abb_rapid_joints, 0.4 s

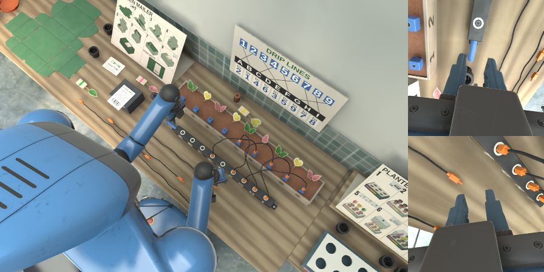R joints -31 -8 109 -16 -95 -23, 393 -97 113, 22 -19 -96, 76 -58 29, 28. L joints 1 8 101 1 -109 -90, 480 223 158, 0 -1 -100, -100 -2 0, 28. Torso joints 802. Base. Camera 103 -252 1510, 27 23 -94, 64 -77 0
T_ROB_R: MoveAbsJ [-31.3,-7.5,108.7,-16.0,-95.3,-23.5], vmax, fine, tool0;
T_ROB_R: g_MoveTo 27.9;
T_ROB_L: MoveAbsJ [1.4,8.2,100.8,0.7,-109.3,-90.2], vmax, fine, tool0;
T_ROB_L: g_MoveTo 27.9;
Set_torso [802.1];
Set_base [0.0,0.0,0.0];

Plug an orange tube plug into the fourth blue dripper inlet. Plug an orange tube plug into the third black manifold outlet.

T_ROB_R: MoveAbsJ [-37.0,1.4,93.8,-22.0,-105.5,-38.4], vmax, fine, tool0;
T_ROB_L: MoveAbsJ [2.3,-1.1,102.5,-19.6,-100.2,-95.7], vmax, fine, tool0;
Set_base [0.0,-0.1,0.0];
